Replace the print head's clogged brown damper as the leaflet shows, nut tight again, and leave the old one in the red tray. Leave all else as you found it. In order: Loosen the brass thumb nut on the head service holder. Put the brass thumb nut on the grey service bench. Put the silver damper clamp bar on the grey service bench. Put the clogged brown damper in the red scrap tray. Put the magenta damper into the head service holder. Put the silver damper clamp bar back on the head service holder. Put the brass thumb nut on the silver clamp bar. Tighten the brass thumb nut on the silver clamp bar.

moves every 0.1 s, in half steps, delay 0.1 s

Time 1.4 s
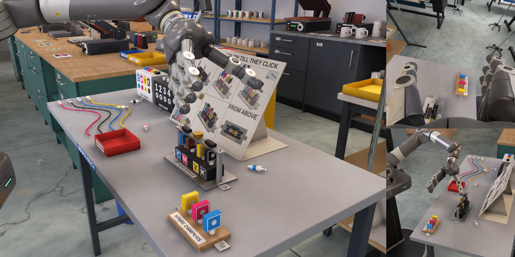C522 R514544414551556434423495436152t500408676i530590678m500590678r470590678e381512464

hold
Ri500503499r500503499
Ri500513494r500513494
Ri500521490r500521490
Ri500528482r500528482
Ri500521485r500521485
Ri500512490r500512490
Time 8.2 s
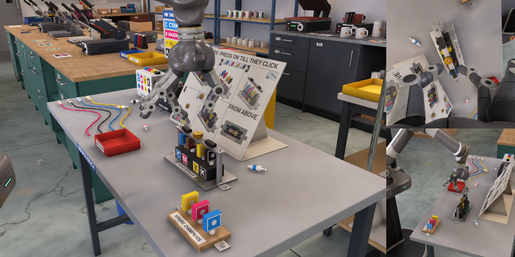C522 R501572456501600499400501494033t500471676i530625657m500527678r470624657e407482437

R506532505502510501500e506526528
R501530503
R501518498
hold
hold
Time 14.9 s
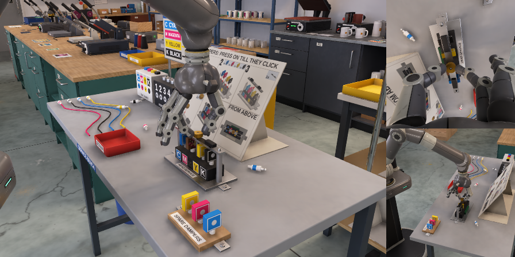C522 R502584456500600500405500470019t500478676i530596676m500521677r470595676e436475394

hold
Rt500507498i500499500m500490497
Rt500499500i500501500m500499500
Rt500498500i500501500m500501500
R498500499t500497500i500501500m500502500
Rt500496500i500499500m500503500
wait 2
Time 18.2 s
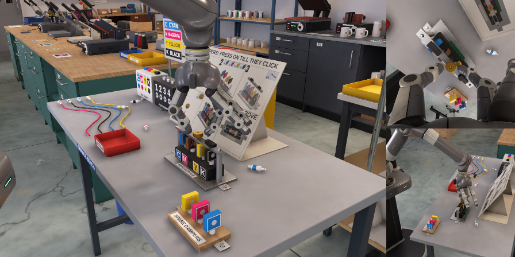C522 R502583456499600500592501460032t500471676i530625657m500526678r470625657e423474414

R500500500500606500500
R500500500498606499500
R500500500498606499500
R500500500501606498500e481508531
R500500500501606498500
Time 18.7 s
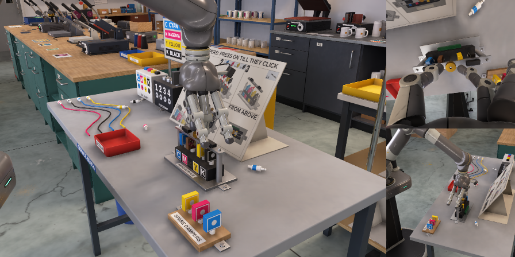C522 R502583456500600500513500401032t500471676i530625657m500526678r470625657e418476421

R500502500500606500500
R500502500500608500500
R500504500500610500500
R500504500500612500500
R500504500500612500500
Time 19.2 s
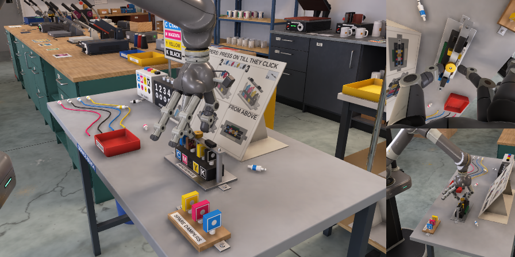C522 R502583456500600500420500440032t500471676i530625657m500526678r470625657e414479430

R500502500500600500500
R498502499500582500500e482526542
R500500500500556500500e482528540
R500500500498524499500
hold
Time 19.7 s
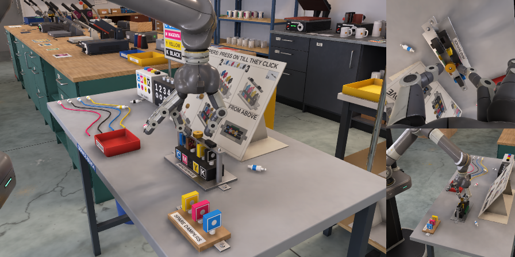C522 R502584457500600500400500502032t500471676i530625657m500526678r470625657e409485439

hold
R500500500
Rt500505500m500495500
hold
Rt500505500m500495500
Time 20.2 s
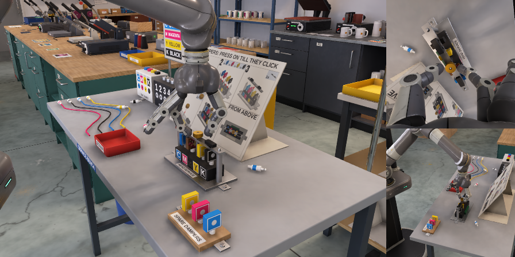C522 R502584456500600500400500501026t500474676i530625657m500524678r470625657e409485439

Rt500505500m500494500
Rt500503499i500499501m500495498r500499500
Rt500508497i500495504m500487495r500496503
Rt500512495i500493506m500480492r500493506
Rt500513495i500492506m500479492r500492506
R500498500502484501500t500514495i500492506m500479492r500492506
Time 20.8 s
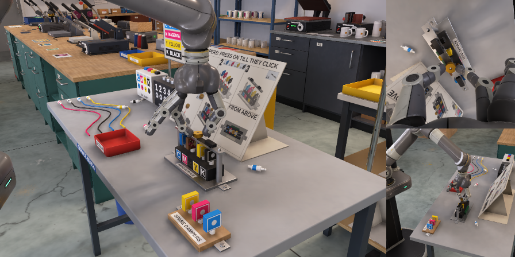C522 R502584456500600500400500501021t500477676i530619662m500521678r470619662e409485439

R500498500500456500500i500492506r500492506
R500500500500428500500i500492505r500492505
R500498500500404500500i500492505r500492505
R500498500500392500500i500492505r500492505
R500498500500388500500i500492505r500492505
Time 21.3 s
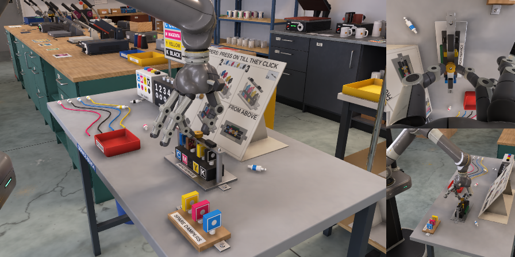C522 R502584456500600500425500434021t500477676i530607669m500521678r470607670e413480431

R500498500500388500500i500492504r500492505
R500498500500390500500i500492504r500491504
R500500500500392500500i500493504r500493503
R500498500500394500500
R500498500500394500500
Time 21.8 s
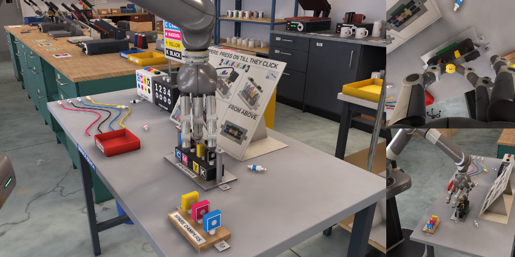C522 R502584456500600500520500402021t500477676i530597675m500521678r470596675e418476422

R500498500500394500500
R500498500500394500500
R500498500499392502500
R500498500499392502500
R500498500502392501500
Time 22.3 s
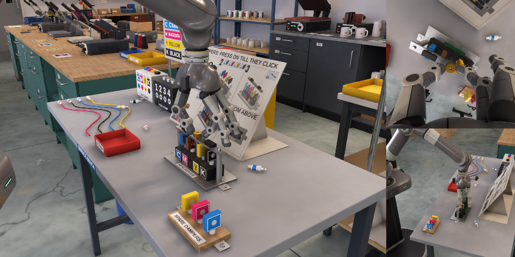C522 R502584456500600499595500468021t500477676i530595676m500521678r470596676e422475415

R500498500502394501500
R500500500500396500500
R500498500500398500500
R500498500500398500500
R500500500500398500500
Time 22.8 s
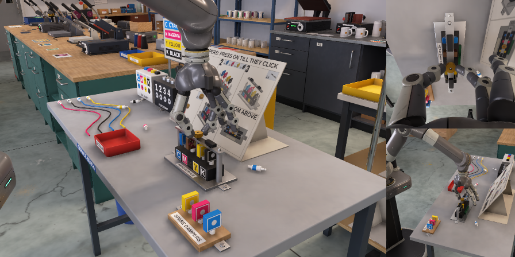C522 R502584456500600500578500562021t500477676i530595676m500521678r470596676e426474409

R500498500500398500500e509498487
R500498500500398500500
R500498500500398500500
R500498500500398500500
R500498500500398500500
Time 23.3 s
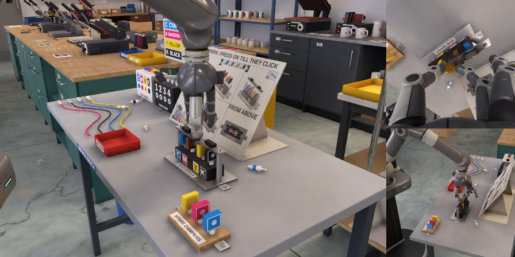C522 R502584456500600500491500600021t500477676i530595676m500521678r470596676e429473404

R500498500500396500500
R500498500500398500500
R500498500500398500500
R500498500500398500500
R500498500500398500500
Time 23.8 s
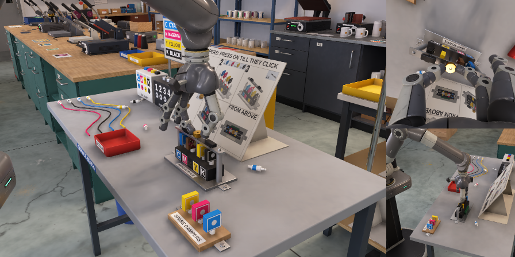C522 R502583456500600500412500547021t500477676i530595676m500521678r470596676e433474398

R500498500500398500500
R501498498500408500500
R500498500500422500500
R500498500500448500500
R500498500500478500500
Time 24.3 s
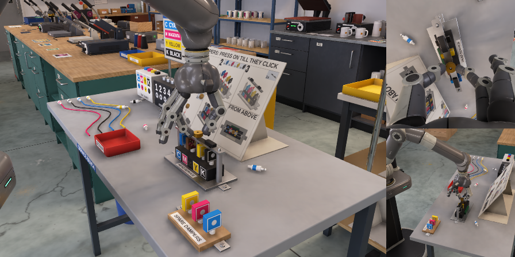C522 R502583456500600500404500471021t500477676i530595676m500521678r470596676e436475394

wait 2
Rt500509497i500499500m500485495
Rt500503499i500499500m500495499
Rt500499500i500501500m500501500
Rt500498500i500501500m500502500
Rt500496500m500503500
Rt500496500m500503500
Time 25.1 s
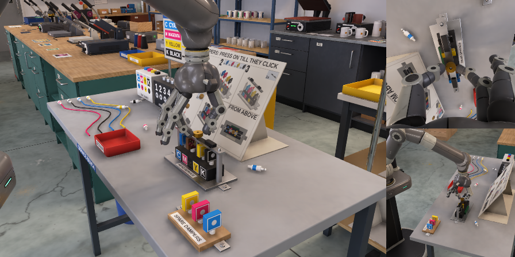C522 R502583457500600500405500470026t500475676i530596676m500524679r470596676e436475394

hold
Ri500512494m500502499r500512494
Ri500517490r500517491
Ri500517490r500517490
R500500500500506500500i500514490r500516489
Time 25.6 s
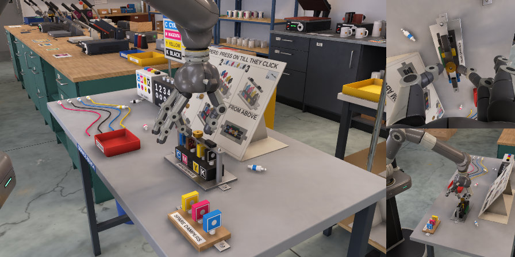C522 R502583456500600500405500470032t500472676i530610668m500527678r470610668e436475394

R500498500500532500500i500513490r500513490
R500496500500560500500i500510491r500511492
R498496499500582500500i500507494
R498496499500596500500
R500496500500602500500r500501499
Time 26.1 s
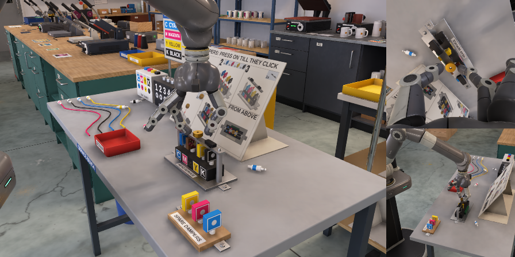C522 R502583456500600500405500530032t500472676i530624657m500527678r470624657e433474397

R500498500500602500500
R501500498500602500500
R501500498500602500500
R500500500500602500500
R499500502500602500500
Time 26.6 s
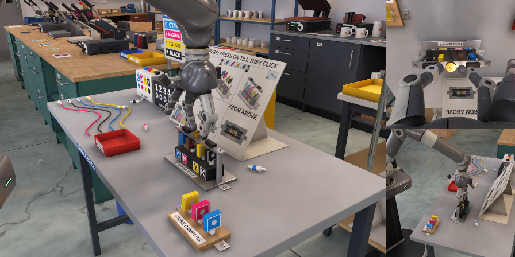C522 R502582456500600500473500596032t500472676i530624657m500527678r470625657e430473402

R500500500500602500500
R498500499500602500500
R498500499500602500500
R500500500500600500500
R500500500500600500500
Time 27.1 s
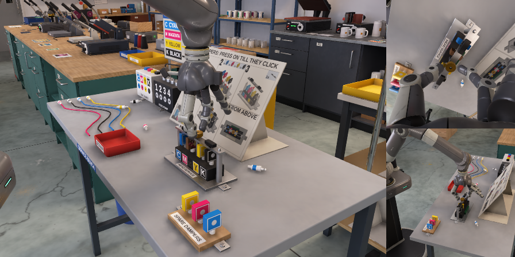C522 R502582456500600500565500576032t500472676i530624657m500527678r470625657e427473407

R500500500500602500500
R500500500500602500500
R500500500500602500500
R498500499500602500500
R498500499500602500500
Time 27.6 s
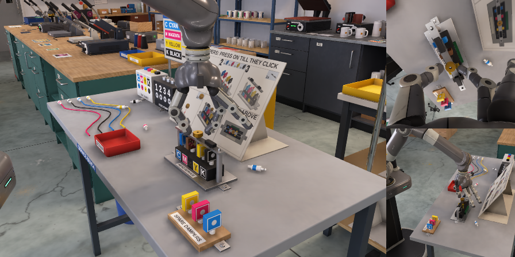C522 R502582456499600500599500488032t500472676i530624657m500527678r470625657e424474412

R500500500500604500500
R500500500500606500500e481504529
R500500500500608500500
R500500500498606499500
R501500498498606499500
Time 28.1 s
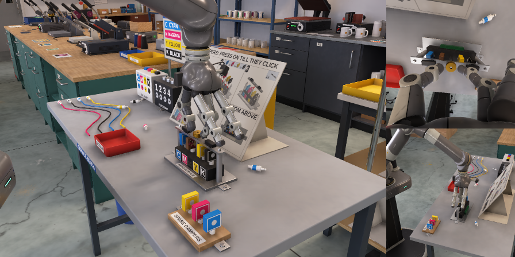C522 R502582456499600500541500409032t500472676i530624657m500527678r470625657e420475419

R500502500501606498500
R500502500500606500500
R500502500500608500500
R500502500498610499500
R498504499498610499500
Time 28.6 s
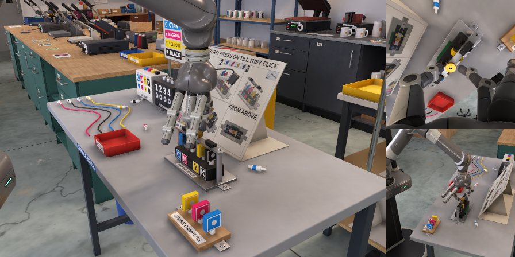C522 R502583456500600500442500419032t500472676i530624657m500527678r470625657e415478427

R500504500500612500500
R500504500500608500500
R502502501500590500500e482524538
R500500500500568500500e481528544
R500500500500536500500
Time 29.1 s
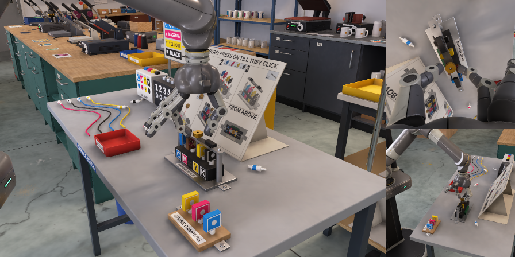C522 R502584456500600500400500497032t500472676i530624657m500527678r470625657e410484437

R500500500
hold
hold
Rt500505500m500496500
hold
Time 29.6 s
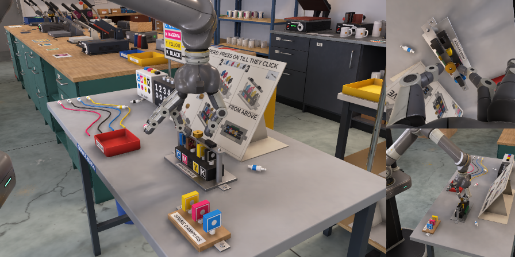C522 R502584457500600500400500501031t500472676i530624657m500526678r470625657e410484438

Rt500505500m500496500
Rt500505500m500496500
Rt500501500m500496500
Rm500496500
Rt500504499m500496499r500499501
Rt500509497i500494505m500489496r500494505
Rt500514495i500493506m500482493r500493506
Rt500514494i500492506m500481492r500493506
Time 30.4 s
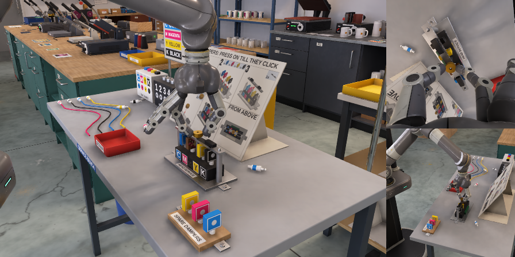C522 R502584456500600500400500501021t500477676i530622659m500521678r470622659e410484438

R500498500500494500500t500514495i500492506m500480493r500492506
R500498500500468500500i500492506r500492506
R498498499500440500500i500492505m500481492r500492506
R498498499500414500500i500492505r500492505
R500500500500394500500i500492505r500492505
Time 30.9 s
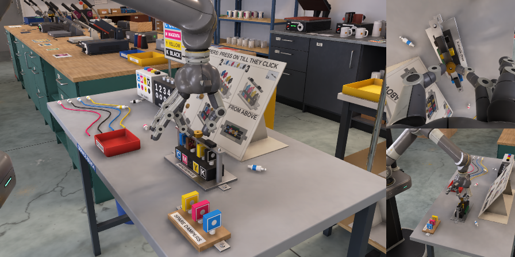C522 R502584456500600500405500469019t500478676i530610668m500520678r470611668e412481434

R501498498500388500500t500514495i500492505r500493504
R501498498500388500500i500492505r500492504
R500498500500390500500i500492504
R500498500500392500500r500494503
R501498498502392501500i500496502r500494503
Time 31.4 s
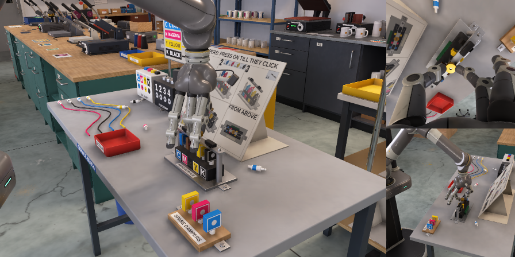C522 R502584457500600499481499402019t500478676i530598675m500521677r470600674e417477424

R501498498502392501500
R501498498500392500500
R501498498500394500500
R500498500500394500500
R500498500502392501500
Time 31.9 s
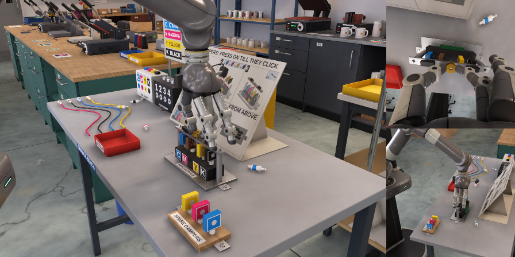C522 R502584456500600499575500433019t500478676i530596676m500521677r470595676e421475417

R500498500502392501500
R500498500500392500500
R500498500500394500500
R500498500500396500500
R500498500500398500500e509500487
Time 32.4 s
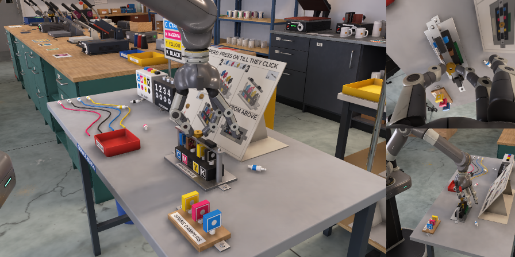C522 R502584456500600500595500530019t500478676i530596676m500521677r470595676e425473410

R500498500500398500500
R500498500500398500500
R500498500500398500500
R500498500499398502500
R500498500499398502500
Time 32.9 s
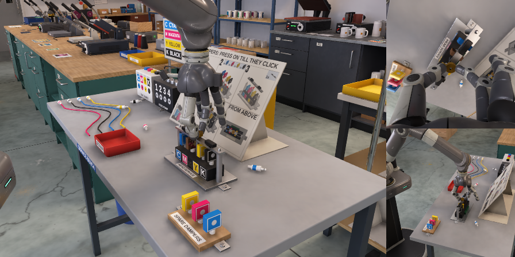C522 R502584456500600500528500596019t500478676i530596676m500521677r470595676e428473405

R500498500500398500500
R500498500500398500500
R500498500500398500500
R500498500500398500500
R498498499500398500500
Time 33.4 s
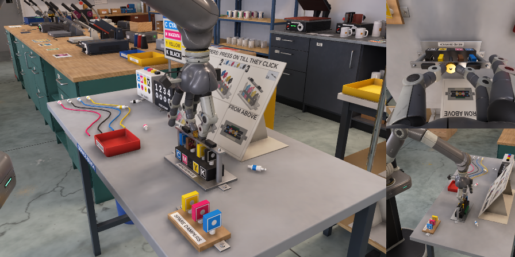C522 R502583456500600500435500576019t500478676i530596676m500521677r470595676e432474400

R498498499500398500500
R500498500500398500500
R500498500500402500500
R498498499500416500500
R498498499500438500500
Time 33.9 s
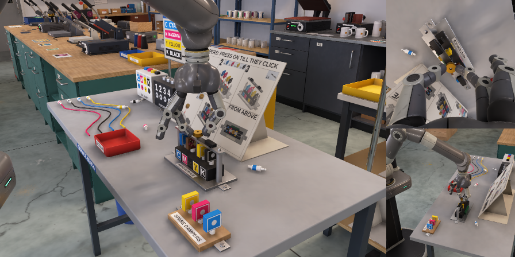C522 R502583457500600500400500491019t500478676i530596676m500521677r470595676e435475395

R500498500500468500500
R501498498500490500500
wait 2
Rt500509497i500499500m500487495
Rt500502499i500499500m500497499
Rt500499500i500501500m500501500
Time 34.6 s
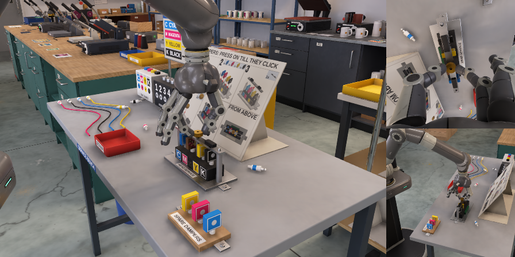C522 R502583456500600500405500470022t500477676i530595676m500522678r470595676e436475394

R498498499t500497500i500501500m500502500
Rt500496500m500503500
Rt500496500m500503500
R500500500m500502500
Rt500497500i500513493r500513493
R500500500500508500500i500517490m500501500r500519490
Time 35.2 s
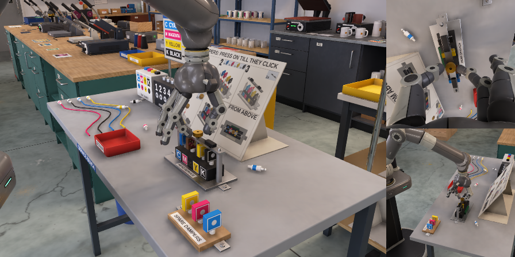C522 R502583456500600500405500470029t500473676i530598675m500525678r470596676e436475394

R500498500500534500500i500516490r500523486
R500496500500564500500i500514490
R500496500500586500500i500513490m500501500
R498496499500596500500i500511491r500505496
R500496500500600500500r500505496
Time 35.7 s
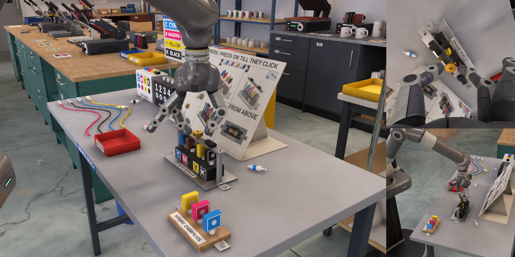C522 R502583456500600500405500532032t500471676i530621660m500526678r470619662e433474397

R500498500500602500500r500505495
R500500500500602500500r500504496
R498500499500602500500
R498500499500602500500
R500500500500602500500
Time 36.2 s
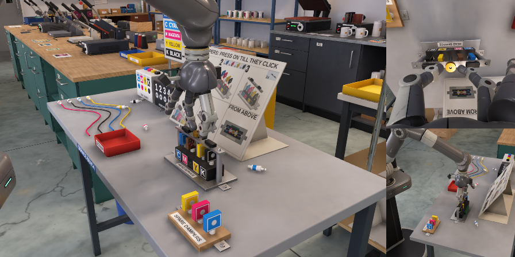C522 R502582456500600500474500597032t500471676i530624657m500527678r470624657e430473402

R500500500500602500500
R500500500500602500500
R501500498500602500500
R501500498500602500500
R498500499500600500500
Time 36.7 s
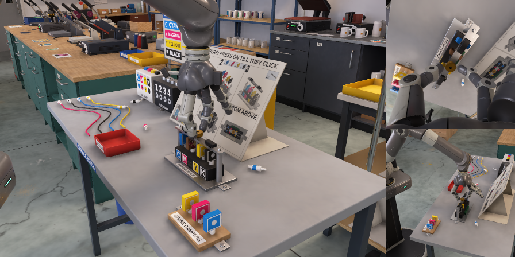C522 R502582456500600500567500574032t500471676i530624657m500527678r470625657e427473407

R497500501500600500500
R500500500501602498500
R500500500501602498500
R500500500500602500500
R500500500500602500500e484504528
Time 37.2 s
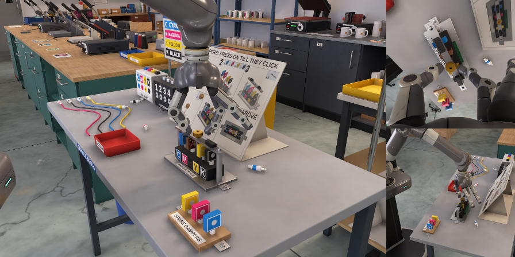C522 R502582456500600500599500486032t500471676i530624657m500527678r470625657e424474412

R500500500500606500500
R497500501500606500500
R500500500500606500500
R500500500500606500500
R500500500500606500500
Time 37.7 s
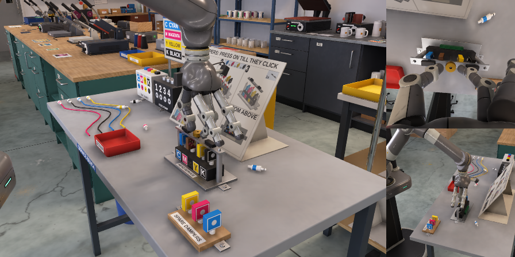C522 R502582456500600500539500408032t500471676i530624657m500527678r470625657e419475419

R500500500500606500500
R501502498500608500500
R500504500498608499500
R500504500498610499500
R500504500500610500500
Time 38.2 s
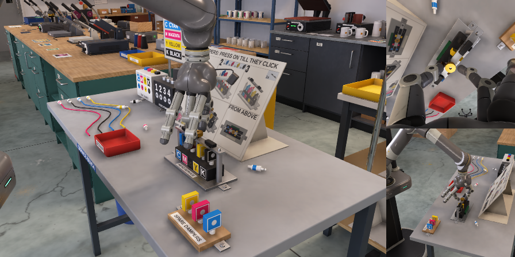C522 R502583456500600500440500420032t500471676i530624657m500527678r470625657e415478427

R501502498500612500500
R501502498500606500500
R500502500500588500500e480524541
R500502500500564500500e478530545
R499500502498532499500
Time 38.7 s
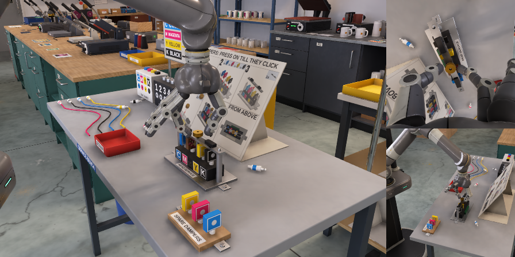C522 R502584456500600501400500497032t500471676i530624657m500527678r470625657e410484437

hold
R501498498500500500500
hold
hold
Re498506508
